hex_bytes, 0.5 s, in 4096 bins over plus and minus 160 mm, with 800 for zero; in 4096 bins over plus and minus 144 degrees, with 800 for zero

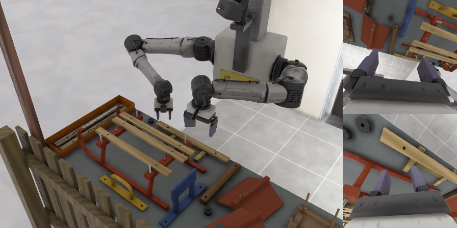R -61 1168 1479, -1 100 0, 100 1 0, 50. L 92 862 1022, 0 100 0, -84 0 54, 94. Base. Camera 1298, -1 62 79, 100 2 0

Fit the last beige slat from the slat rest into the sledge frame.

52BCCA998805803615778800800800800800800000800800800
